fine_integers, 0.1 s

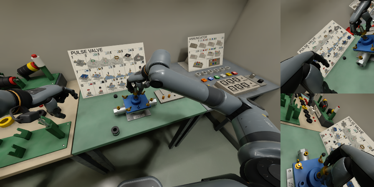R 514 -40 166, 4 -2 -100, 64 77 2, 24, tips 17 28 123, 25 68 124, 6 69 124, -14 43 56. L 418 241 219, 19 -5 -98, -95 24 -20, 46, tips 17 -4 124, 27 -89 125, 6 -44 75, -13 -40 66. Base. Head -8 45. Camera 131 -11 535, 70 -10 -71, -14 -99 0
51353,-4007,16623,10513,29126,5,2421,1688,2755,12300,2543,6778,12389,560,6874,12425,-1355,4263,5602,41805,24142,21918,-18578,23760,-2395,4621,1704,-364,12369,2738,-8877,12521,560,-4392,7482,-1313,-4045,6626,0,0,0,-1387,7848

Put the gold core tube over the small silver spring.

51367,-4000,16411,10510,29117,14,977,1774,3950,11960,2503,6257,12269,560,6231,12213,-1344,4267,5594,41802,24165,21919,-18577,23758,-2397,4632,1727,-336,12367,2773,-8893,12521,560,-4393,7493,-1332,-4027,6576,-1,0,4,-1399,7848
